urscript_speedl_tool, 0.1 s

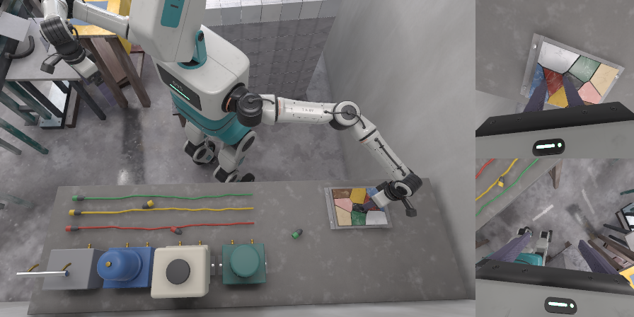R -478 795 602, 0 100 0, -75 0 66, 128. L 562 1082 271, 0 100 0, -87 0 -49, 41. Camera 1120, 1 92 40, 100 -2 0

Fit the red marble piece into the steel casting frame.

speedl(in_tool([0.000, 0.000, 0.000, 0.00, 0.00, 0.00]), a=5) # right
rq_move(0) # right
speedl(in_tool([0.000, 0.000, 0.000, 0.00, 0.00, 0.00]), a=5) # left
rq_move(143) # left
